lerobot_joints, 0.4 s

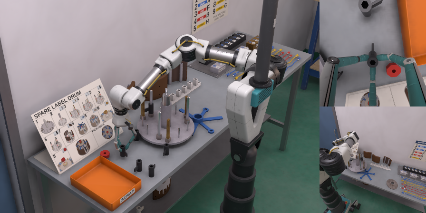R joints 98 -13 -117 78 103 -64 42, 517 230 60, 0 0 -100, 71 70 0, 19, tips 0 -16 199, 13 9 199, -14 8 199. Torso joints 401. Base. Camera -708 1463 1463, 52 -64 -56, -77 -63 1
{"j1.pos": 97.6, "j2.pos": -13.0, "j3.pos": -116.6, "j4.pos": 77.7, "j5.pos": 103.1, "j6.pos": -64.2, "j7.pos": 41.9, "grip.pos": 11, "thumb_x.pos": 0.0, "thumb_y.pos": -16.1, "thumb_z.pos": 198.7, "index_x.pos": 13.4, "index_y.pos": 8.6, "index_z.pos": 198.9, "middle_x.pos": -13.5, "middle_y.pos": 7.9, "middle_z.pos": 198.7, "t1.pos": 401.5, "forward.pos": 0.0, "left.pos": 0.0, "turn_left.pos": 0.0}

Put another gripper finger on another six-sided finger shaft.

{"j1.pos": 107.4, "j2.pos": -3.7, "j3.pos": -112.1, "j4.pos": 92.6, "j5.pos": 106.6, "j6.pos": -66.9, "j7.pos": 38.3, "grip.pos": 3, "thumb_x.pos": 0.0, "thumb_y.pos": -2.0, "thumb_z.pos": 194.5, "index_x.pos": -5.8, "index_y.pos": -2.9, "index_z.pos": 190.9, "middle_x.pos": 3.6, "middle_y.pos": -2.7, "middle_z.pos": 191.8, "t1.pos": 400.9, "forward.pos": 0.0, "left.pos": 0.1, "turn_left.pos": 0.0}
